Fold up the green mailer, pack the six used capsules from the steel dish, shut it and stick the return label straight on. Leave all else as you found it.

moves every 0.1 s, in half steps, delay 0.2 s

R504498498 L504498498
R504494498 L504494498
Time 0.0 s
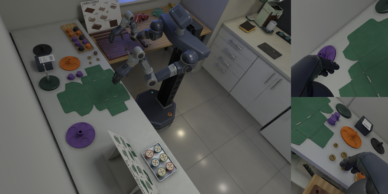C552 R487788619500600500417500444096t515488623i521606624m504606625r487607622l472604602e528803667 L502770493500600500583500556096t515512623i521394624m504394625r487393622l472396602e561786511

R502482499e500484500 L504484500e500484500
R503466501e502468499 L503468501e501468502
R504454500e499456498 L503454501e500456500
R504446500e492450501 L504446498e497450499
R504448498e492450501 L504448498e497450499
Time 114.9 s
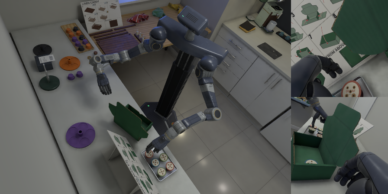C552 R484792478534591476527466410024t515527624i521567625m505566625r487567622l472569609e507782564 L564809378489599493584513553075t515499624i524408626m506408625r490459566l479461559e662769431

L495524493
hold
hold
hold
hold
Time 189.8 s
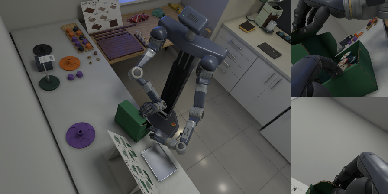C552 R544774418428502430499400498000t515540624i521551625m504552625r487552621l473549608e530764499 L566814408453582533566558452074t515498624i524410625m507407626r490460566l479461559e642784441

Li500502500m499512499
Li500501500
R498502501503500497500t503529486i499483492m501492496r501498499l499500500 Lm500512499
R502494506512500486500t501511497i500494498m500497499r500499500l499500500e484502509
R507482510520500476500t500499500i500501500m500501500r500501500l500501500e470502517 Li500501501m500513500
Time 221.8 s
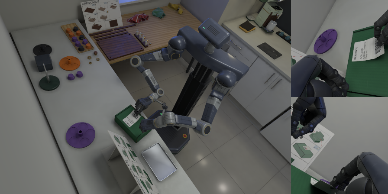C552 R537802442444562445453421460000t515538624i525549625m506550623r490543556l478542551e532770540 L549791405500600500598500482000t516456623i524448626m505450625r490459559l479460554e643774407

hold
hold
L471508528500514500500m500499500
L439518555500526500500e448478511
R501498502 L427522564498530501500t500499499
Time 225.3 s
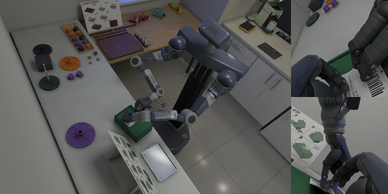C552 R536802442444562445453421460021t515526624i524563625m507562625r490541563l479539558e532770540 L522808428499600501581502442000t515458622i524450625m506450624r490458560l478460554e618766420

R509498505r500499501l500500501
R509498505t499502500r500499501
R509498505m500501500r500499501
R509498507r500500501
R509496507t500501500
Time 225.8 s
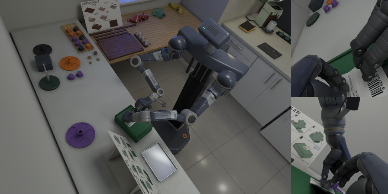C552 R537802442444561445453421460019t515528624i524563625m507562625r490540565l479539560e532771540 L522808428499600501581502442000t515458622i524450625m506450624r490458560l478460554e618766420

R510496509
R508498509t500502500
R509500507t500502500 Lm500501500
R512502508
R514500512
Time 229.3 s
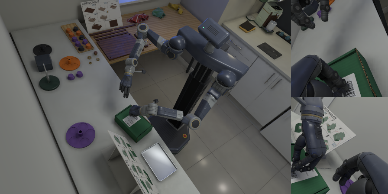C552 R514783466493590456486456411023t515528624i524566625m507566625r490540566l479539560e538732586 L537805442500600500581500442000t514455622i525449626m504448626r490459560l478460555e630777417

L508524503i499501500
Lt500499500
Lt500499500
Lr500500501
hold
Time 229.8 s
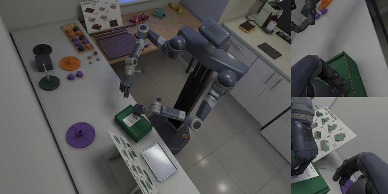C552 R515783466494590456487456411023t515528624i524566625m507566625r490540566l479539560e538733586 L539808445499600500581501442000t515456622i525449626m505450625r490459560l479460555e633780419

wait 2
Lt500500499
Lm499499500
R504498500
Lm500499501
Li499502499
Lt500499500
hold
L504498498t500500501i500501500m499499501
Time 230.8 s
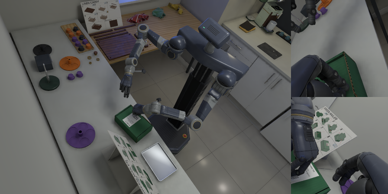C552 R515783466494590456487456411023t515528624i524566625m507566625r490540566l479539560e538733586 L539808445499600500581501442000t515456621i524450626m505450625r490459561l479460555e633780419

L505466496t500507502i501494501m499492502r500500501l500500501
L510434487502496499500t499520502i501484502m500481502r500501503l500500503
L523432457500492500500t500525501i501478500m501477500r500502504l500500503
L537450430500488500500t500519500i501479499m501483499l500500503e527486467
L546462415500484500500i499487497m501492499r500500502e538492466
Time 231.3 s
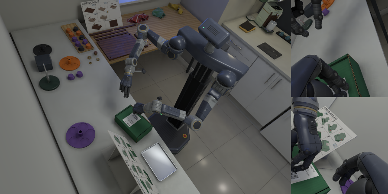C552 R515783466494590456487456411023t515528624i524566625m507566625r490540566l479539560e538733586 L541799442500600500583501444015t514469624i525441628m504436627r490459563l479460557e633777415

L549468411500482500500i499494498e539496470
L549472411500482500500r500499501l500501501e538494473
L547472412499484498500
L546470410499484498500t501499501m501500499
L543474418500484500500
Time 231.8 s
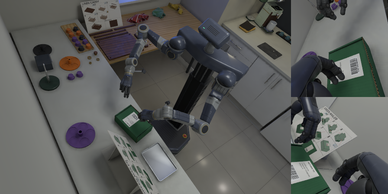C552 R515783466494590456487456411023t515528624i524566625m507566625r490540566l479539560e538733586 L553790419499600500590501457044t514483623i524424625m506424626r490460566l478461559e644775407

L528484453
L510494487
hold
hold
hold
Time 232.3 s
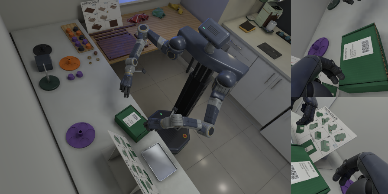C552 R515783466494590456487456411023t515528624i524566625m507566625r490540566l479539560e538733586 L560786405499600500594501465043t515482624i524424625m506424625r490460566l478461560e648774405

hold
hold
L502500499
hold
hold
L500500504t500499500
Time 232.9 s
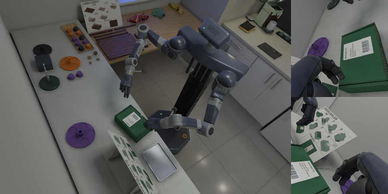C552 R515783466494590456487456411023t515528624i524566625m507566625r490540566l479539560e538733586 L560786405500600500594500465043t515482624i524424625m506424625r490460566l478461560e648774405

L486506517500504500500t500495500i499505500m500504500
L469514533500506500500
L461516541500508500500t500495500i500504500m500504500
L462516543500510500500t500496500i500504500m500504500
L461516541500508500500t500496500i500504500m500504500
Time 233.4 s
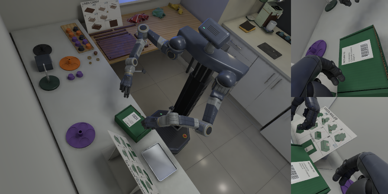C552 R515783466494590456487456411023t515528624i524566625m507566625r490540566l479539560e538733586 L553788411500600500592500461034t515477624i524429625m506428625r490460566l478461560e643774407

L461516541501508502500t500496500i500504500m500504500
L463516540501508502500t500496500i500504500m500504500
L463516540500508500500t500495500i500504500m500504500e468488512
L463516540498508501500t500495500i500504500m500504500
L464518537499508503500t500496500i500504500m500504500
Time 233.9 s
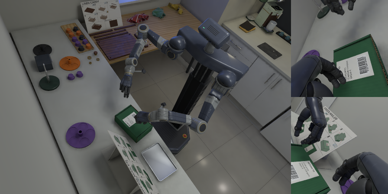C552 R515783466494590456487456411023t515528624i524566625m507566625r490540566l479539560e538733586 L542793422501600500589500454021t515471625i524435625m506434625r490460566l478461560e634772410

L468520536501508502500t500495500i500504500m500504500
L472520532501508502500t499495500i500504500m500504500
L478522525500510500500t499495500i500504500m500505500
L483526521500508500500t500495500i500505500m500505500
L487528516501508502500t500495500i500505500m500505500
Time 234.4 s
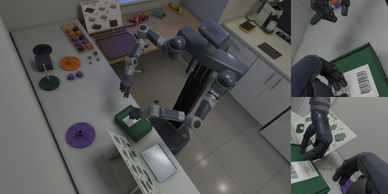C552 R515783466494590456487456411023t515528624i524566625m507566625r490540566l479539560e538733586 L532799431500600500584500446007t515464625i524441625m506441625r490460566l478461560e626770415

L490528513501508502500t500495500i500505500m500505500
L495526509i500505500m500505500
L502524504t500495498i499502499m500502499
L504522500t502482493i498508497m499507496r500500498l501499498
L504516498t503477490i497510496m499509495r500500497l501499497
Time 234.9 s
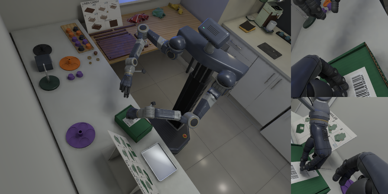C552 R515783466494590456487456411023t515528624i524566625m507566625r490540566l479539560e538733586 L529807434500600500582500442000t515458625i524448625m506448625r490460566l478461560e625772418

L504512500t503478490m499509495
L504510500t505466481i496516492m499515491r500500497l500500498
L504498500t506463477i496518490m498517489r500500497l500500498
L511484504l500500498
L531482526r500500497l501499498
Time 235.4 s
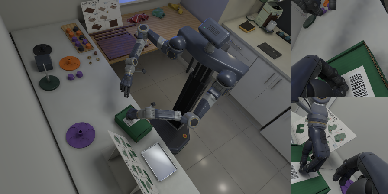C552 R515783466494590456487456411023t515528624i524566625m507566625r490540566l479539560e538733586 L529808434500600501582501442000t515451623i523449625m505449624r490460562l479460556e625772419

L549492542m498516490l500499498e532524493
L538508532t505467479r500499497l500499498
L516518511l500500498
L503520501r499499498l500499498
L500514500t505470481i496518491m498515491r499499498l500499498
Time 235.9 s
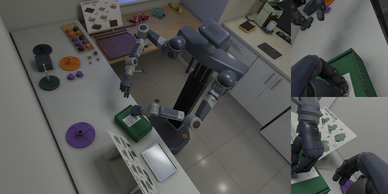C552 R515783467494590456487456411023t515528624i524566625m507566625r490540566l479539560e538733586 L537808441499600500582501442000t515450622i523448625m506449624r491459558l479459552e630777418

Lt503478487i497512495m498510495r500499497l500499498
Lt502486492i499507497m498506497l500499498
Lt501494496i501503499m500502499r500499498
Lt500504500i501498501m502497502r499499498l500499498
Lt499504500i501497502r499499501l500501501
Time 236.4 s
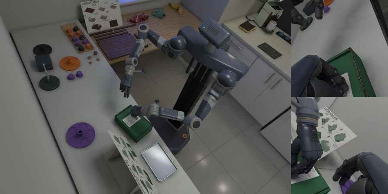C552 R515783466494590456487456411023t515528624i524566625m507566625r490540566l479539560e538733586 L536808441499600501582501442000t514451621i524450624m503450624r490458554l478457549e630777418

Lt499503500m501497502r500500504l501502503
Rt500496500i500504500m500504500 L504506498t499502500i502496501m500497501r500501503l501501502
Rt500487500i500512500m500512500 L504480500t499513503i503486504m500488504r500502503l500501501
Rt500480500i500520500m500520500 L506448498t498533503i504469504m500469504r500501506l501502505
Rt500476500i500523500m500523500 L517430484500496500500t500544502i501462501m501461501r500501505l501502507
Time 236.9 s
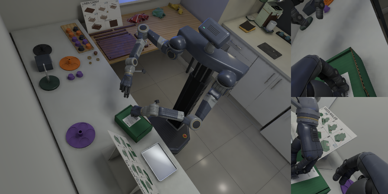C552 R515783466494590456487456411033t515523624i524571626m507571625r490540566l479539560e538733586 L536807441500600501582500442000t514457622i526445627m504445626r490459557l478459551e630777418

L534434468500490500500t501534499i500474498m501472498l501501506
L549448453500484500500i498482497m501485497r500500502
L559462440500482500500i498491497r500500502l500500502
L562468436500480500500t500501500i498493497m500498499r500500502e549504472
L563468438499480498500r500500502
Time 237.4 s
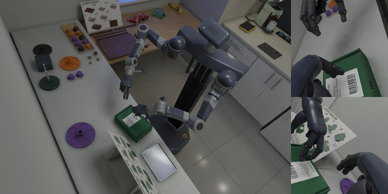C552 R515783466494590456487456411079t515499624i524593626m507594625r490540566l479539560e538733586 L546792431499600500587501451079t514502623i525410628m506405626r490459563l479461559e636775412

L561468439499482498500t501499501m500501500r500500502
L561466439500482500500i499500499m501501500
L563466438500480500500
L558470442502482499500
L537482464501490497500
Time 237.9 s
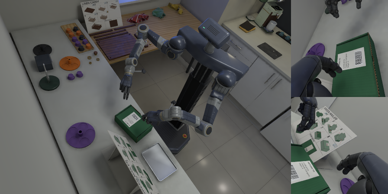C552 R515783466494590456487456411079t515499624i524594626m507594625r490540566l479539560e538733586 L562783413499600500595501469080t515501624i524406626m506406626r490459566l479461559e649776406

L512494488499496498500
hold
hold
hold
hold
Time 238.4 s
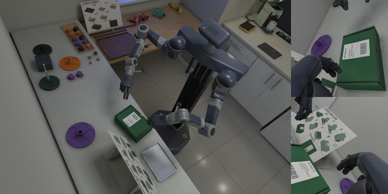C552 R515783466494590456487456411079t515499624i524594626m507594625r490540566l479539560e538733586 L567781409500600500597500474080t515501624i523406626m506406626r490459566l479461559e652776405

hold
hold
hold
hold
hold
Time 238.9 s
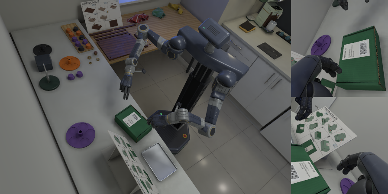C552 R515783466494590456487456411079t515499624i524594626m507594625r490540566l479539560e538733586 L567781409500600500597500474080t515501624i523406626m506406626r490459566l479461559e652776405

hold
hold
hold
hold
hold
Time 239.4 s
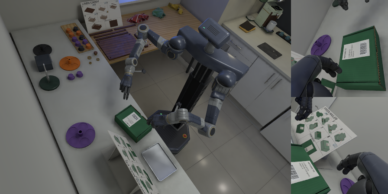C552 R515783466494590456487456411079t515499624i524594626m507594625r490540566l479539560e538733586 L567781409500600500597500474080t515501624i523406626m506406626r490459566l479461559e652776405

done
